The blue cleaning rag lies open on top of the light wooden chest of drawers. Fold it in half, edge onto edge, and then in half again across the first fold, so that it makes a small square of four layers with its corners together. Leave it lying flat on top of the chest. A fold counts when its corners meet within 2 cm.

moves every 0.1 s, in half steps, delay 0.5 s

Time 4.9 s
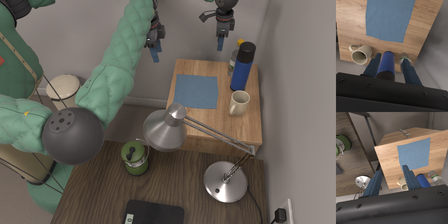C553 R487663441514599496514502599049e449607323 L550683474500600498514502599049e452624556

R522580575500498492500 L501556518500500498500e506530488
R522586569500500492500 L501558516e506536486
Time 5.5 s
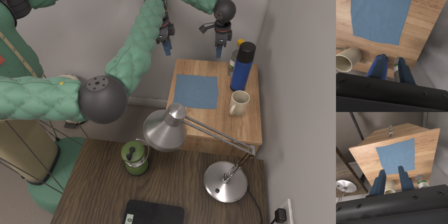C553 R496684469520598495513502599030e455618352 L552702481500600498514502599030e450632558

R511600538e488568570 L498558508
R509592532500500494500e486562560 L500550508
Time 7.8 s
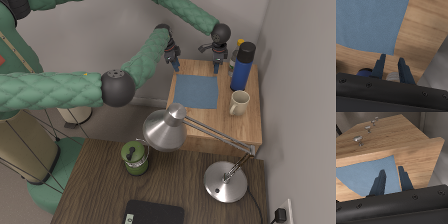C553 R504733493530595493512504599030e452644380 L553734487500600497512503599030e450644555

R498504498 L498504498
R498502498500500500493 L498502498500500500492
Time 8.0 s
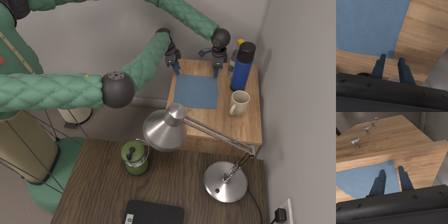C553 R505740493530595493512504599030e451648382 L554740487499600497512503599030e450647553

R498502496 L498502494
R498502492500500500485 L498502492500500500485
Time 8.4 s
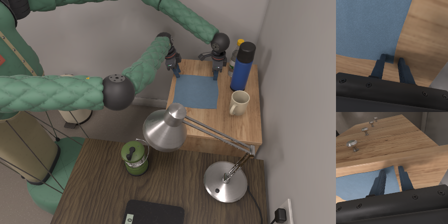C553 R505743493530595493512504599030e450650382 L553744487500600497512503599030e450649553

R498502490 L496502492
R498502490500500500495 L498502492500500500495
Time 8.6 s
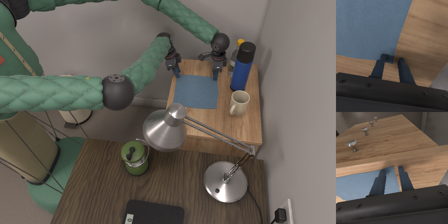C553 R505743493530595493512504599016e450650382 L553744486500600496512504599015e450649552

R498502490 L498502490
R498502490e498504510 L496502492
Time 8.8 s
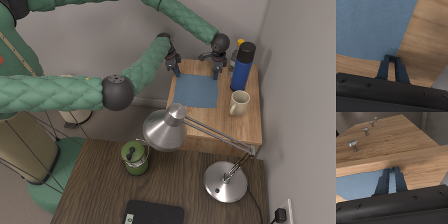C553 R505743492530595493511504599015e450650382 L553744486500600496512504599015e451650552

R498500492e498504512
R498498498 L496498502
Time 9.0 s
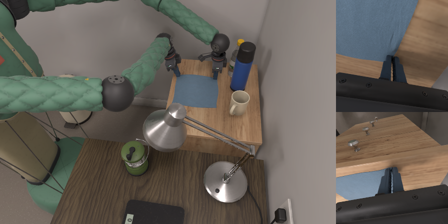C553 R505743492530595493511504599005e450650381 L553744485500600496512504599006e451650552

R496492510 L496492512
R497486520 L497488522
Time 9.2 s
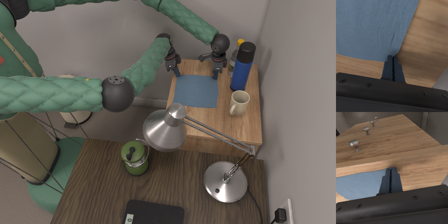C553 R504743491530595493511504599002e451650380 L553744484500600496512504599002e451650551

R497484528 L497484530e500496500
R497482522 L497482524502500500500
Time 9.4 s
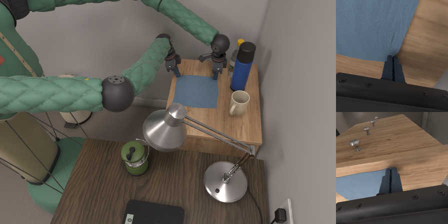C553 R505743490531595493511504599002e451649380 L553744484500600496512504599002e451650551

R494478504504500500500 L496476504504500498500
R495470484508500498500 L495468482508500498500
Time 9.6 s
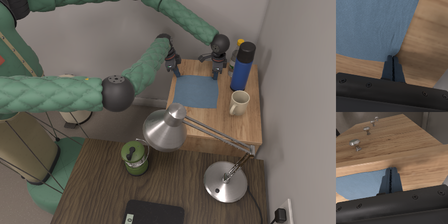C553 R505743491530595493512504599002e451649381 L553743485499600496512504599002e451650552

R497456466510500498500 L495454466510500500500
R493446456512500500500 L495444456512500500500
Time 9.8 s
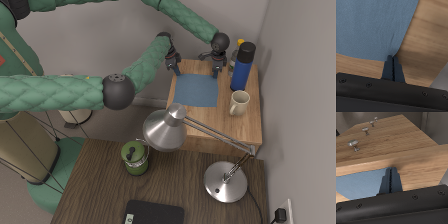C553 R505742494530595493512504599002e450649383 L553743488499600496512504599002e450648554

R490444446512500500500e510482430 L490442446512500500500
R490456452510500500500e506486440 L490454450510500498500
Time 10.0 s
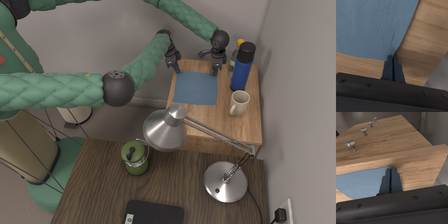C553 R504740496530595493512503599002e450648383 L553741489500600497512503599002e449647555

R493476472506500500500e501500470 L493474472506500500500
Re498512498
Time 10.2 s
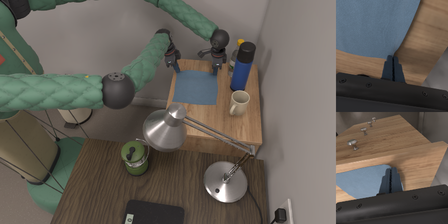C553 R504736492531595497512500599002e452646378 L553737486500600501512499599002e451645553

L500498502500500500500
R498498500 L498498500
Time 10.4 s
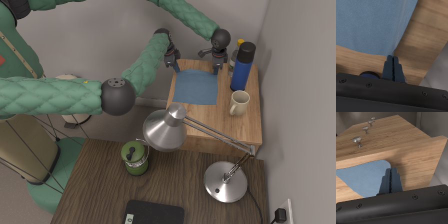C553 R503729486532595502511494599002e453643369 L552730479501600506512494599002e453642551

hold
hold
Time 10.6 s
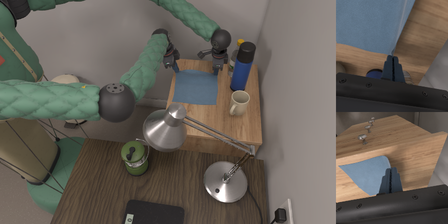C553 R503727484532595504511492599002e453642364 L551728477501600508512492599002e454641550

R498494496 L496494494
hold
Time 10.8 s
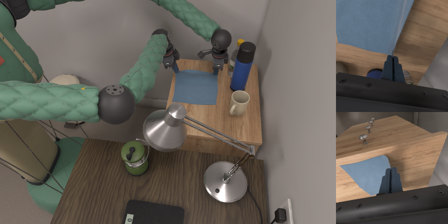C553 R503728484531595503512493599002e453642364 L552728478501600508512492599002e454641550

hold
L498496500
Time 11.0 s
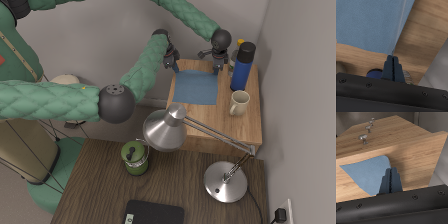C553 R503728484531595503512493599002e453642364 L552728478501600507512492599002e454641550

hold
R496496498
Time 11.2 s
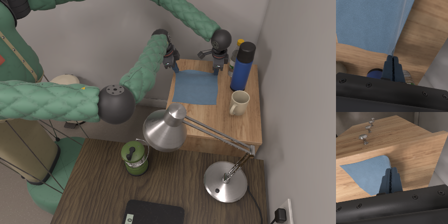C553 R503728483531595503512493599002e453642363 L552728477501600508512492599002e454641550

R496494492502500500500 L496494492502500500500
R493486468506500500500 L493486468506500500500
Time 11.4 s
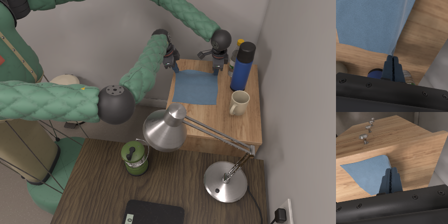C553 R503727483531595503512493599002e453642363 L551728477501600508512492599002e454641550

R492478442510500498500e500502434 L490476442510500498500e530496447
R490482426514500498500e495502416 L490480426514500498500e538492435
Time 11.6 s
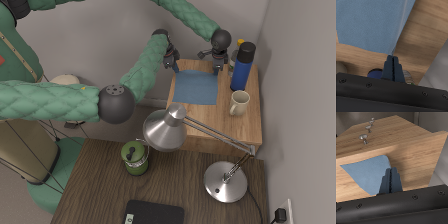C553 R503728484531595503512493599002e453642364 L551728477501600508512492599002e454641550

R487492422514500500500e491512414 L489488424514500498500
R488506426514500500500e485524414 L488504426514500500500
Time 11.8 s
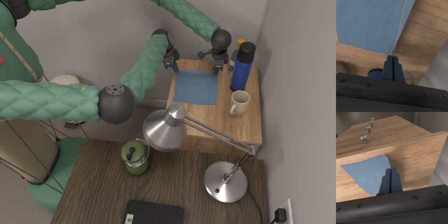C553 R503727483531595504512492599002e453642363 L551728477501600508512492599002e454641549

R490518432514500500500e481532421 L488514432514500500500
R490530438514500498500e480538429 L490528438514500498500
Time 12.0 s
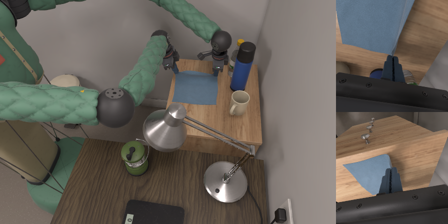C553 R502725476533594508512488599002e453641355 L551725469502599512511488599002e456640546

R490538446512500498500e478542439 L492534446514500498500
R491544456512500500500e478546453 L493542456512500498500
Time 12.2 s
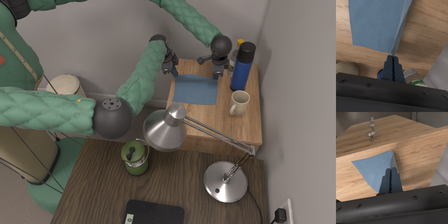C553 R501725469533594512512484598002e453641344 L550725463502599516511484598002e460638540

R495546462512500500500e477548457 L493544462512500498500
R495542474512500498500e481544471 L493540476512500498500
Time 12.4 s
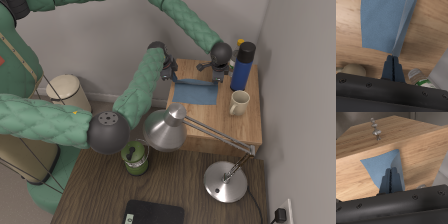C553 R500727462533593517512479597002e451643335 L549727456502598521511479597002e462639533

R495532484510500498510 L495532484508502500510
R496516492504500500507 L498514494504500500508
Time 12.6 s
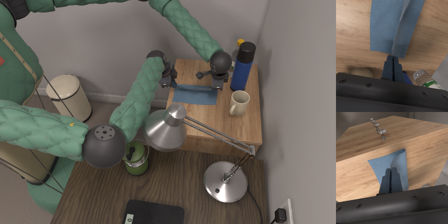C553 R499731457534592521511474596002e449646328 L548731451503597526511474596002e465640527

R498502498502500500510 L498500498502500500511
R498494500
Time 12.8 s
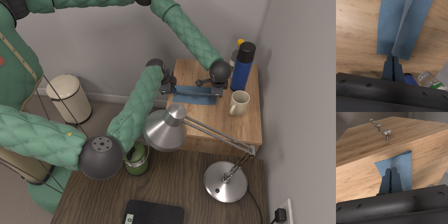C553 R499736453534591525511470595002e446650323 L548736446504595530511470595002e466643521

R498492498 L496492498
R498488498 L498488496
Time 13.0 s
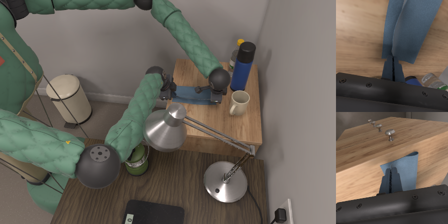C553 R499740451534590528511466594008e444654320 L547740445504594533511467594007e467644518

R496484496498500500500 L498486496500502500500
R490472492496500504500 L498486496496516502500
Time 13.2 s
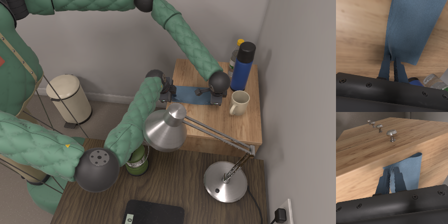C553 R499741451534589529511466593012e444654319 L547740444504594534511466593009e467645517

R486456488494500508500 L498486496494530506500
R479434485490500510500e510454500 L498482496494536508500
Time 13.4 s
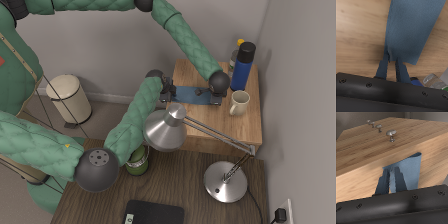C553 R499740451534589529511466593018e444654319 L547740444504594534511466593018e467645517

R477420481490500510512e510444496 L496480494494538508500
R475412477490500510500e508442492 L496476496492538508500
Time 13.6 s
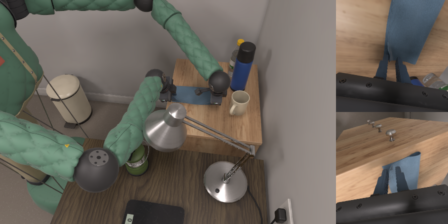C553 R498739450534590528511466593018e444654319 L547739444504594534512466593018e467644517

R471414471490500512500e504446486 L496478498492538508512
R465416465490498512500e499448480 L498478498492538508500
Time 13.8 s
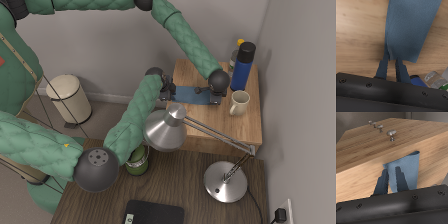C553 R497735449532591527512468594018e445651318 L547738444505595531522468592018e467644519

R461422459490498512500e495452474 L498480498492538510500
R454432453490500510500 L496478502494538510500
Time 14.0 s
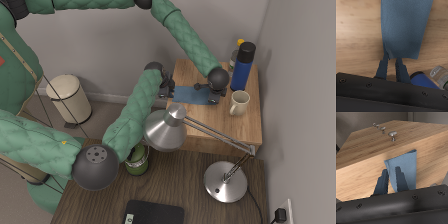C553 R495727448528593523513472595023e446644317 L547736443507596528536471589018e467642521

R450438448490500510500 L496478504494538508500
R444448444490500512500 L496478506492538508500
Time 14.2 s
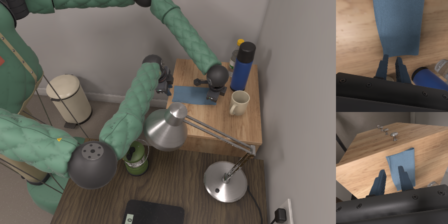C553 R492718445525595520514476596030e446637315 L547734443507597525549475584026e466641523

R442454440490500512500e483472459 L496480508492538508500
R440464436490500512500e479476455 L498482512494538508500e498502504
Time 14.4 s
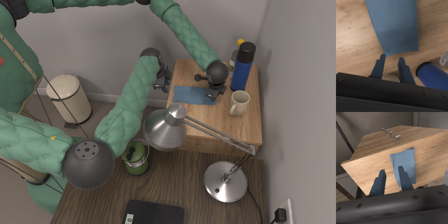C553 R489710441521596517514480597030e445631312 L547732443507598521561479577030e465640525

R440468436490500512500e478482453 L498486512494538508500
R442474438490500512500 L502486514492538508500
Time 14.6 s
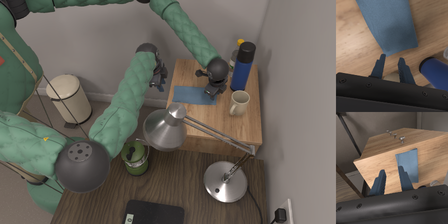C553 R484704435517598514515484597030e444627308 L547730444507598518572483568030e465639528

R442484440490500512500 L501500516492538510500
R452490452490498512500 L505504516494538510500
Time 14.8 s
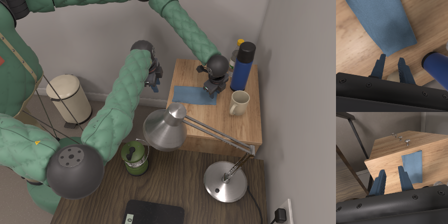C553 R476698428512599510516489598030e442623303 L547728445506599513583488554030e464639530

R465492461492498510500e489492484 L506506512494538508500
R479496479494500506500 L504510506492538508500
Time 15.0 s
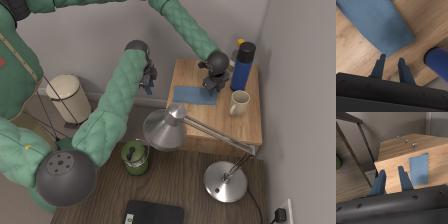C553 R472696423509599507516491598030e439620298 L547727446505599511589491546030e463637532

L504510504492538508500
L504508500492538508500e509514474
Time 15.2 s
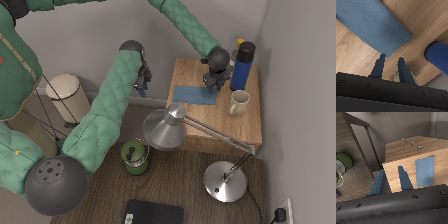C553 R466694417505600504516495599030e437619293 L547727448502600508594495533030e462638534

L502506498494536508500e509512472
L500500498496522504500
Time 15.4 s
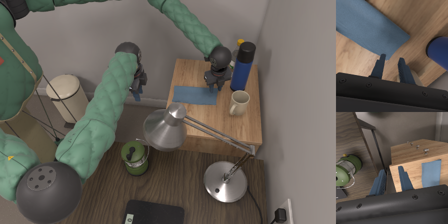C553 R462694412501600501516499599030e435617291 L548728450499600505599500516030e462639534

hold
hold
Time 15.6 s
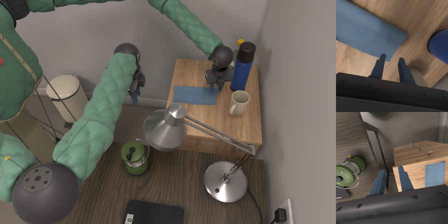C553 R461694412500600500516500599030e435616291 L549730450497600503600503506030e462641534

L498496498500500500500
hold
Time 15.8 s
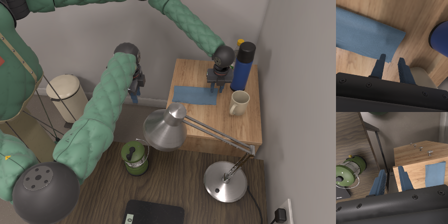C553 R461694412500600500516500599030e435617291 L549731450495600501600506492030e462641533

hold
hold
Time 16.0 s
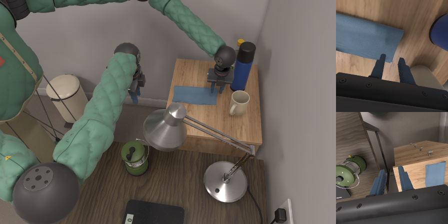C553 R461693412500600500516500599030e435616291 L549731450494600500599506488030e462641533

hold
L498496502
R498498500 L498498504
